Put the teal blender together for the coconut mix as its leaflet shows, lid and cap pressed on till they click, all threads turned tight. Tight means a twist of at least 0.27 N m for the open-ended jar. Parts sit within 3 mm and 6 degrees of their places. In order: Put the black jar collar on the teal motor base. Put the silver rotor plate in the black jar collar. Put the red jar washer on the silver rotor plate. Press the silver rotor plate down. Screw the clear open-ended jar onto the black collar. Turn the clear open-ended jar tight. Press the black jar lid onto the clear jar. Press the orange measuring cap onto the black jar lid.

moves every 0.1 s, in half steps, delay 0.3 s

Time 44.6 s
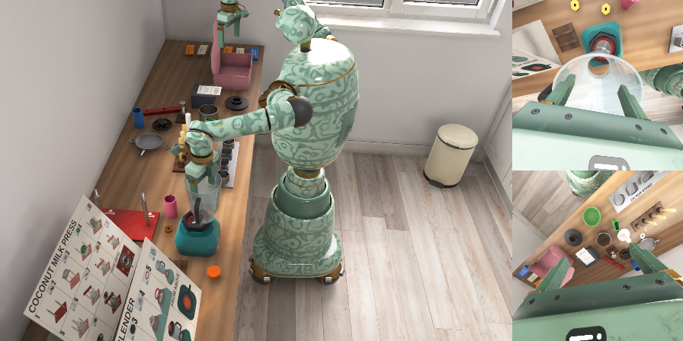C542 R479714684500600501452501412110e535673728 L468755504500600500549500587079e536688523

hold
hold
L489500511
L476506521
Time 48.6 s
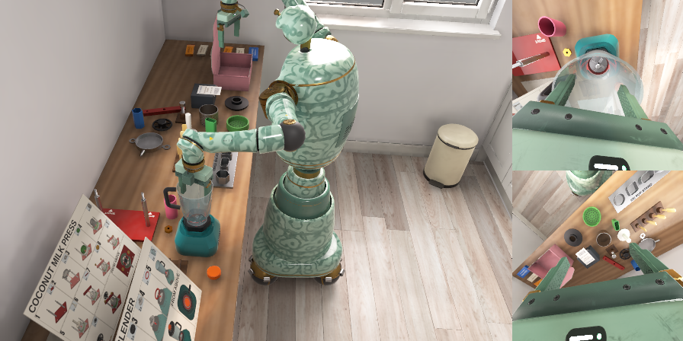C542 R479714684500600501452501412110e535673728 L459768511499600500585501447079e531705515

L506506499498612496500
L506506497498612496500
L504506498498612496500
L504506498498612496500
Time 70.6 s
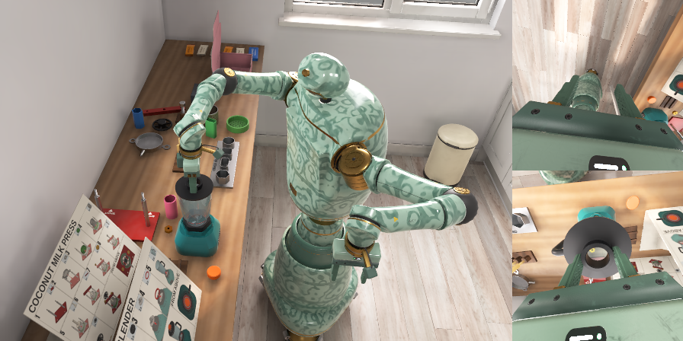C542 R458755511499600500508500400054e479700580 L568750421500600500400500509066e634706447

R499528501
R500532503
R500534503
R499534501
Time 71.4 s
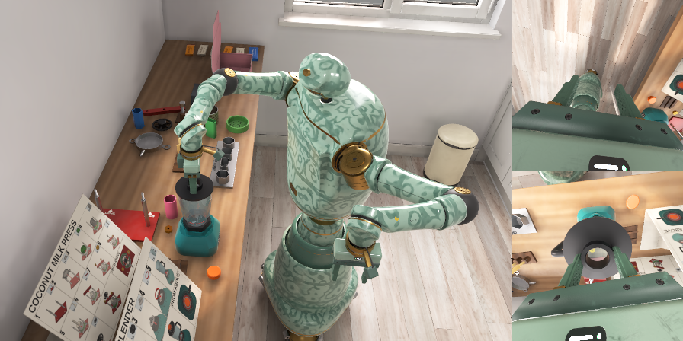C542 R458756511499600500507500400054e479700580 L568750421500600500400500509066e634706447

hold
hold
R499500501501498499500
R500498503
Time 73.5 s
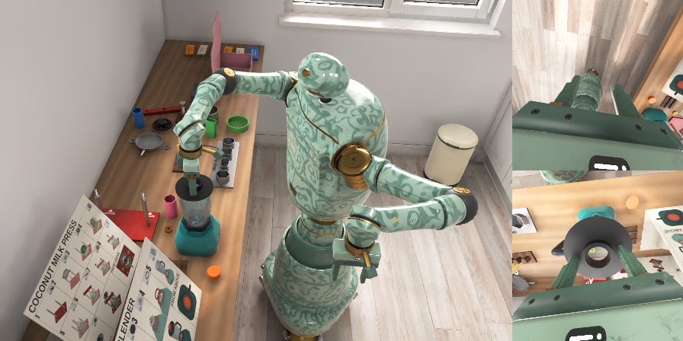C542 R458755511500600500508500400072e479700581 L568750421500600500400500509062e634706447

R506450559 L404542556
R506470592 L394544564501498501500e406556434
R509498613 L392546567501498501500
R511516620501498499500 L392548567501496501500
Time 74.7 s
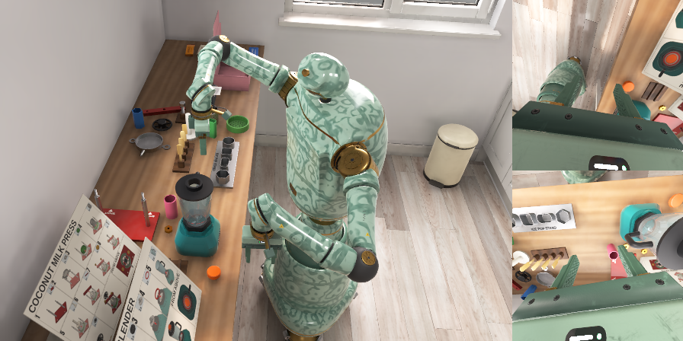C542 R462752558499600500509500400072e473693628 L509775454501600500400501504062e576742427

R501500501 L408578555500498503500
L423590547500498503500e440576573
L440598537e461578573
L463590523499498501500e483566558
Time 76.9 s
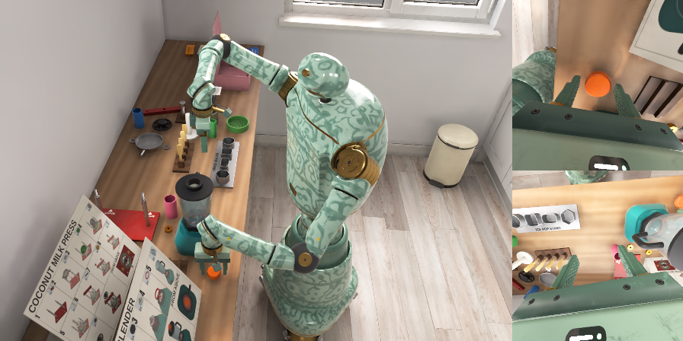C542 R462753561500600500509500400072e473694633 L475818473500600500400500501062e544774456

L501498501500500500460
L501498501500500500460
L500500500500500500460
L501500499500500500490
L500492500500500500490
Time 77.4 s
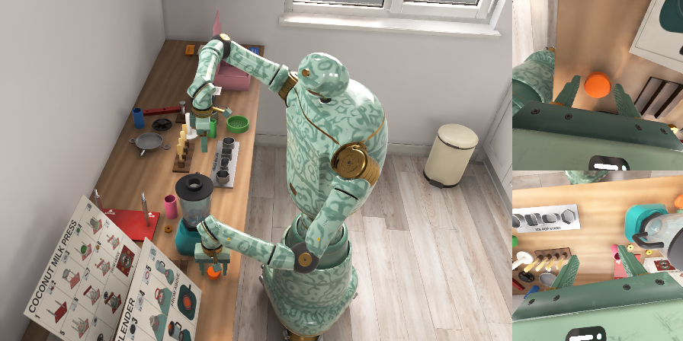C542 R462753561500600500509500400072e473694633 L474818473500600500400500501060e544774456

L500478500500500500490
L500446500
L500410503
L497382503
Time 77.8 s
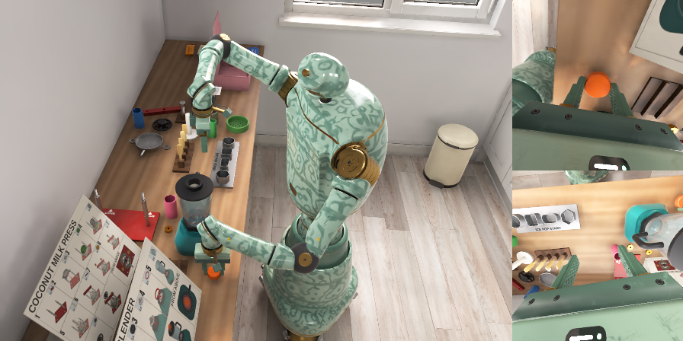C542 R462753561500600500509500400072e473694633 L474818473500600500400500501045e544774456

L497368506
L496362510501502499500
L495360514
L493362520501502501500e468372482
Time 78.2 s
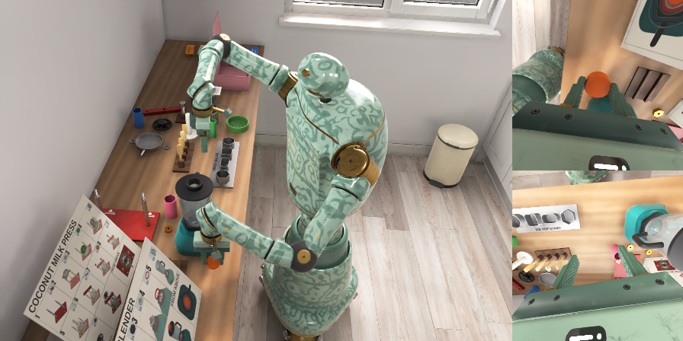C542 R462753561500600500509500400072e473694633 L474801474500600499400500501045e541765451

L490364529501502501500e471366493
L487368539e472370510
L483374552501502499500
L477394573
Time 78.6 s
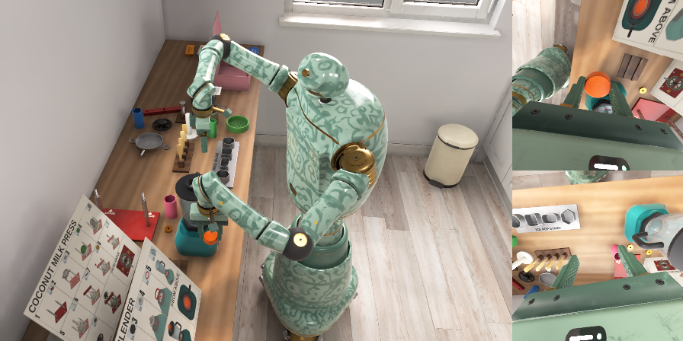C542 R462753561500600500509500400072e473694633 L473773476500600500400500502045e534741445

L470424599
L465454614
L464474618501502501500
R500498500 L469486601
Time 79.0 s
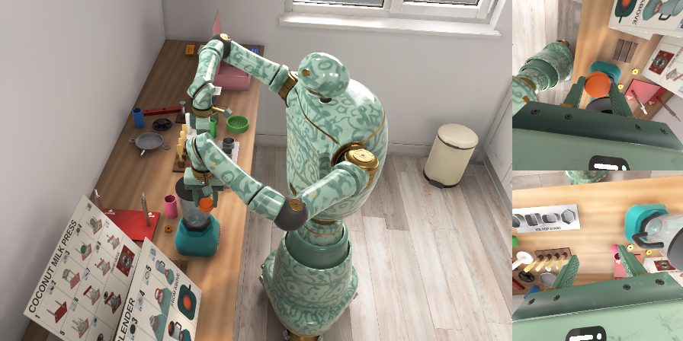C542 R463753561500600500509500400072e473694633 L470748487501600500400501503045e527716451

L478492572
L488496543e484500536
L494498524e488506522
L498498511
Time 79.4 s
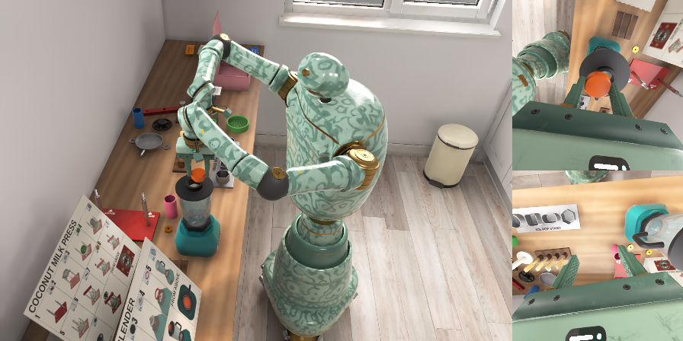C542 R462753561500600500509500400072e473694632 L462741510501600500400501504045e516708469

hold
hold
hold
hold
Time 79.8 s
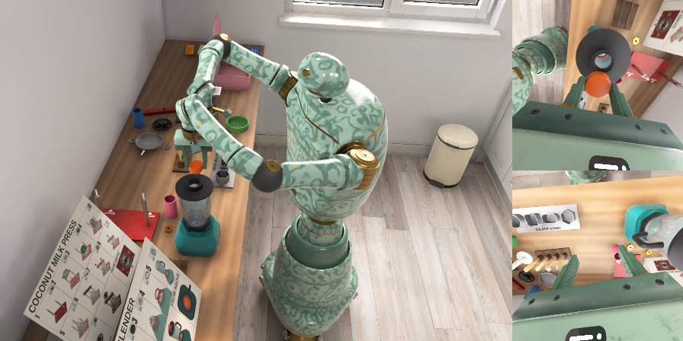C542 R462753561500600500509500400072e473694632 L460740517500600500400500504045e514709474

hold
L496508483
L494516465
L495522463
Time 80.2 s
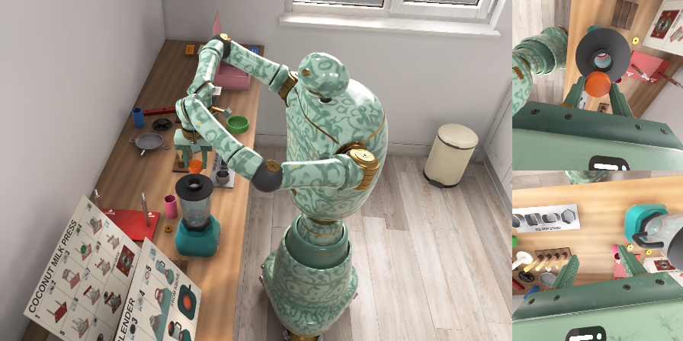C542 R462753561500600500509500400072e473694632 L460740517500600500400500504045e514709474

L497524473
L498516487
L500508497
L500504500
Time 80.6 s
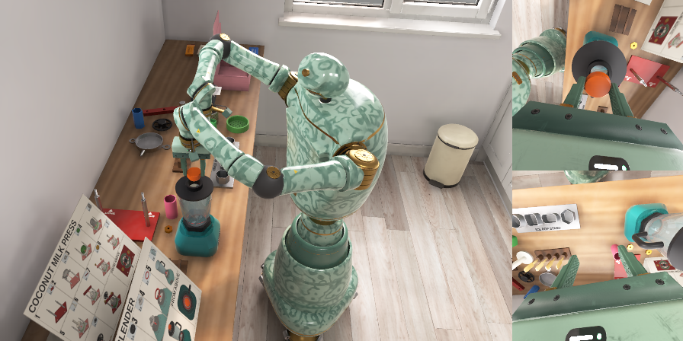C542 R462753561500600500509500400072e473694633 L459744511500600501400500504045e514711471

L500504500
hold
hold
hold
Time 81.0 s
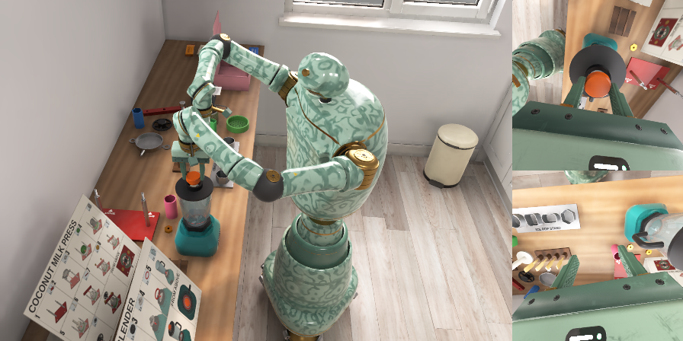C542 R462753561500600500509500400072e473694633 L459746510500600500400500504045e515714470

L503500500
L504504501
L503508503
L501510501
L500510500
L500510500
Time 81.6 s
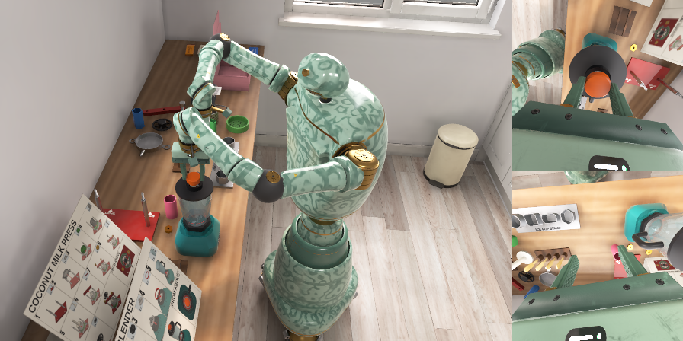C542 R462753561500600500509500400072e473694632 L459746510500600500400500504045e515714470

L501510501
L503510500
L503512500
L500518500
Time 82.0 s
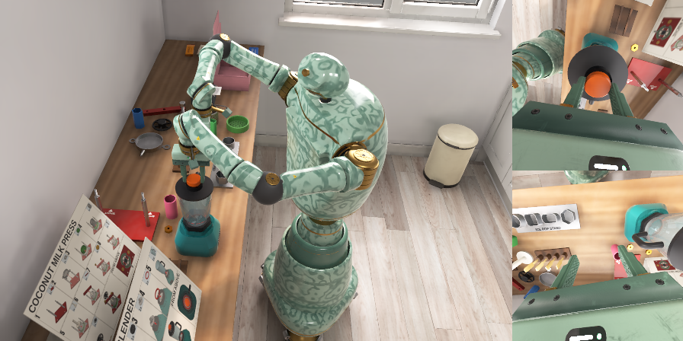C542 R462753561500600500509500400072e473694632 L459749510500600501400500504045e514716469

L500522500
L501524501
L503528500
L503534500
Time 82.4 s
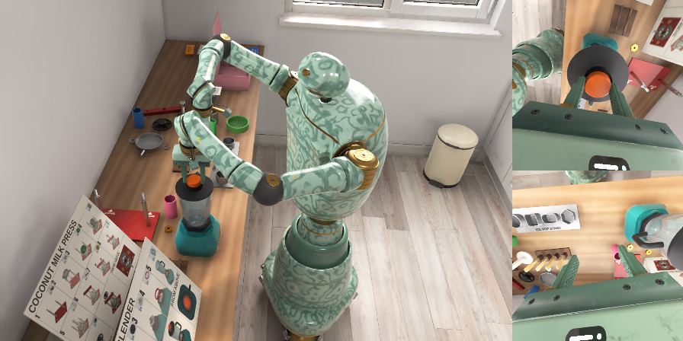C542 R463752561500600500509500400072e473694632 L459749510499600501400499504045e514717469

L503536500
R499500499 L499500499500500500500
L500500500500500497500
hold
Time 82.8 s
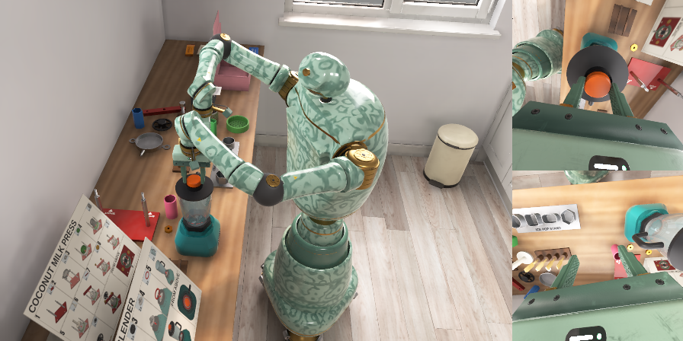C542 R463753561500600500509500400072e473694632 L459750510499600501400499504045e515717469

hold
hold
hold
hold
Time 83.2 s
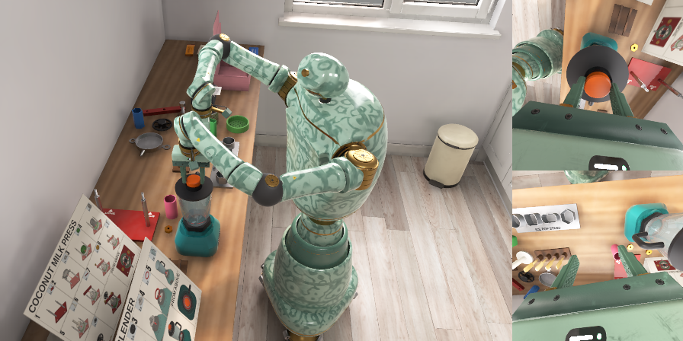C542 R462753561500600500509500400072e473694632 L458750510499600501400499504045e515717469

L503498500
L503494500
L503494500500500497500
hold
hold
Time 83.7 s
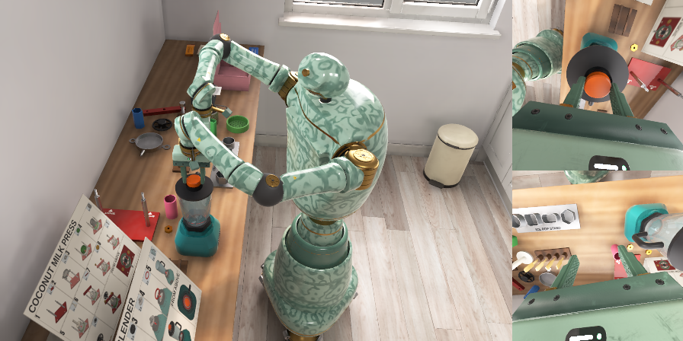C542 R462753561500600500509500400072e473694632 L459750510499600501400499504045e515717469

L503498500500500500500
hold
hold
hold
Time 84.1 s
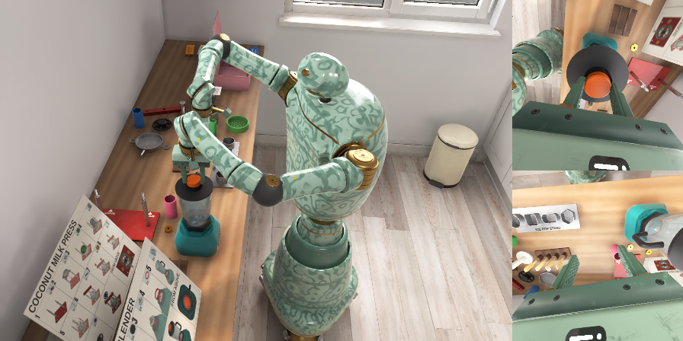C542 R462753561500600500509500400072e473694632 L459750510499600501400499504045e515716469

hold
hold
hold
hold
L501498501500500500519
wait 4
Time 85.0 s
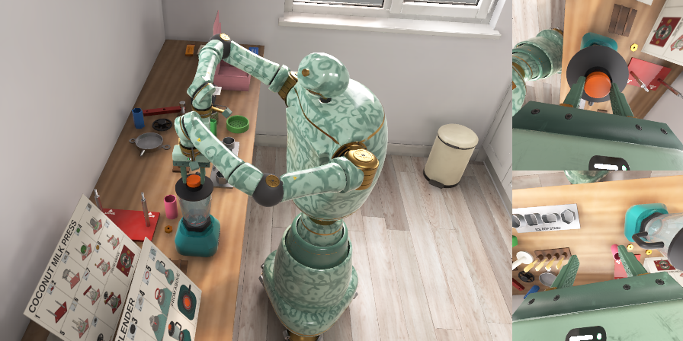C542 R462753561500600500509500400072e473694632 L459750510499600501400499504064e515717469

L503488500499500499500
L503468500
L506442484499494499500
L513422458499482499500
L527432422500472500500
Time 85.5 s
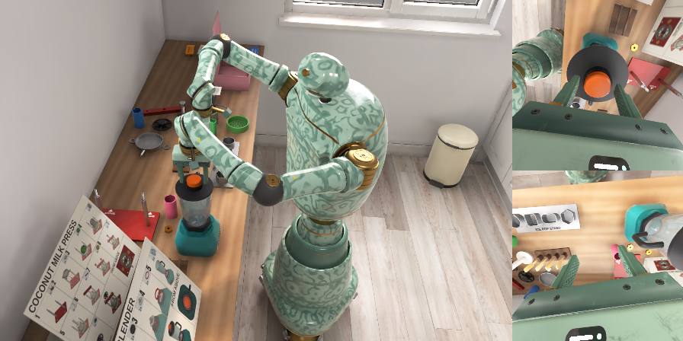C542 R462753561500600500509500400072e473694632 L459749510499600500400499504064e515716469

L538464389500464500500
L541494373500462497500
L541508373500462497500
L537510393499470499500
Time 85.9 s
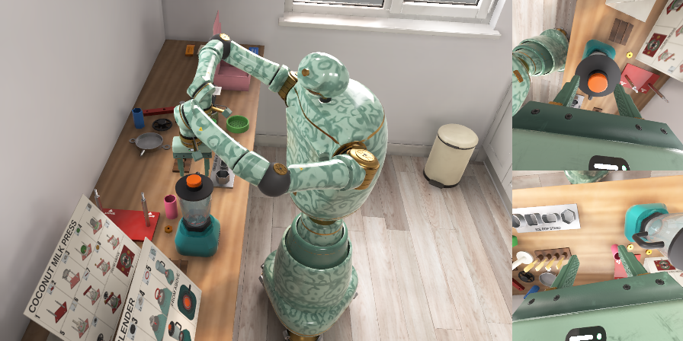C542 R462753561500600500509500400072e473694632 L462735502500600500400500492064e519705465

L530510419499480499500e539514454
L517506451499490499500
L507502480499496499500
hold
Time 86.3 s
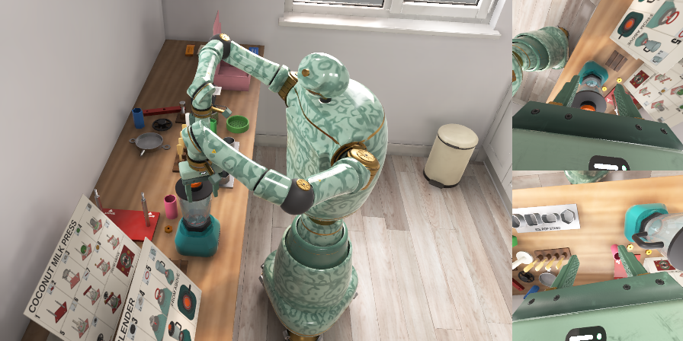C542 R462753561500600500509500400072e473694633 L470736476500600500406500467064e532704449

hold
L501500501
hold
hold
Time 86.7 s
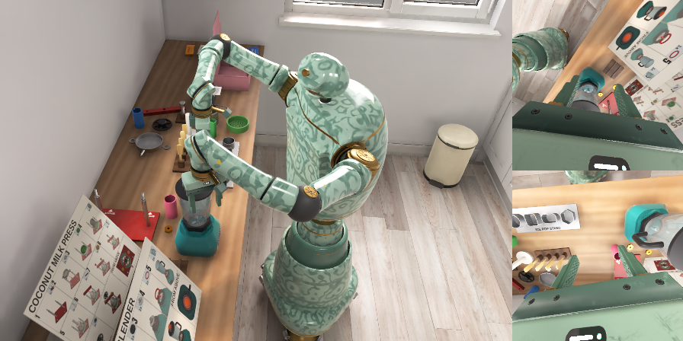C542 R462753561500600500509500400072e473694633 L472737470501600500407501462064e535706446

hold
hold
hold
hold
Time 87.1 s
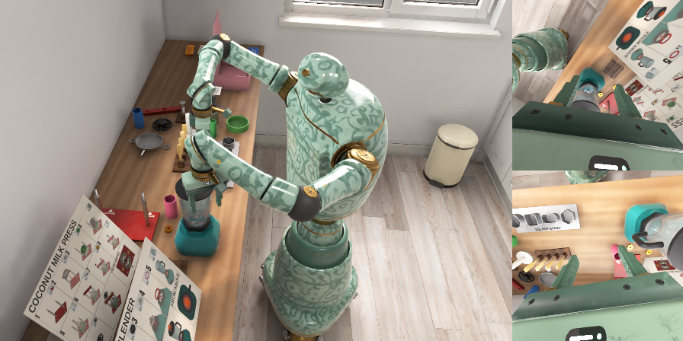C542 R462753561500600500509500400072e473694632 L472737470501600499407501462064e535706446

hold
hold
hold
hold
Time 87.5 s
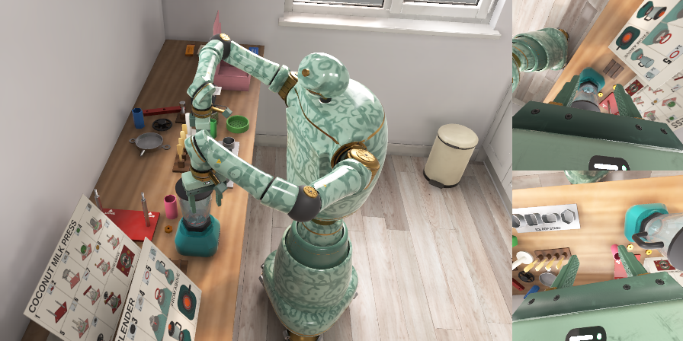C542 R462753561500600500509500400072e473694632 L472737470501600499407501462064e535706446

hold
hold
hold
hold
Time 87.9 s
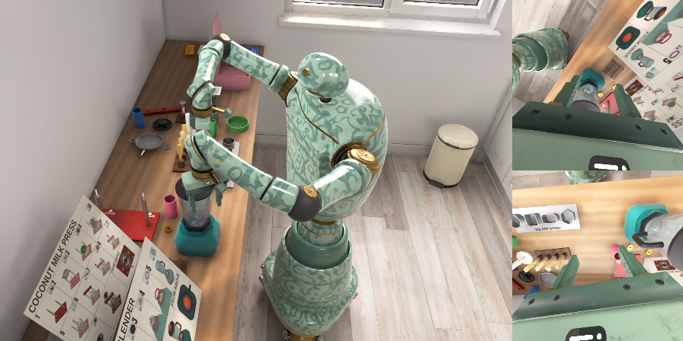C542 R462753561500600500509500400072e473694632 L472737470501600499407501462064e535706446

done
